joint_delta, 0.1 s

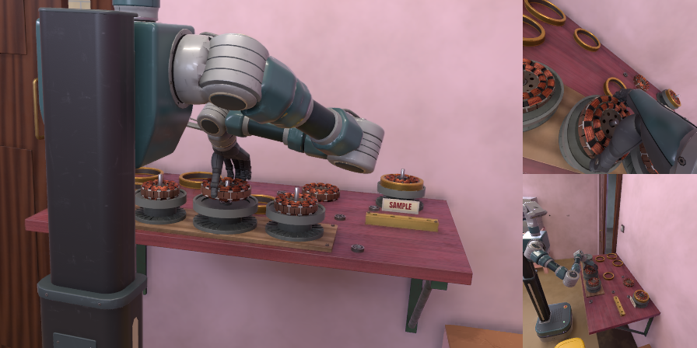R joints 59 35 -79 121 28 -91 82, 482 -19 103, 1 1 -100, 100 -3 0, 96, tips 15 -20 119, 21 113 119, 4 113 122, -12 110 120, -28 107 101. Torso joints 736. Base. Camera -814 -447 478, 94 24 -24, 26 -96 4

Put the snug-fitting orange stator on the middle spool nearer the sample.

R497501490494492510504500t496518504i499485505m501488502r501492502l500501499 B500500500
